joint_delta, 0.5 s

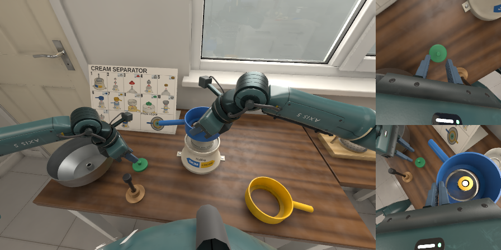R joints 79 31 -77 112 -105 65 15, 445 27 207, 24 54 -81, 91 -41 -1, 5. L joints 64 70 -79 120 -107 64 7, 417 249 82, 24 -23 -94, -70 -71 -1, 38. Torso joints 336. Base. Camera 112 10 531, 74 9 -67, 12 -99 0

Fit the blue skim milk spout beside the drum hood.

R449508461491449446486495 L499500499499499499500500 T501
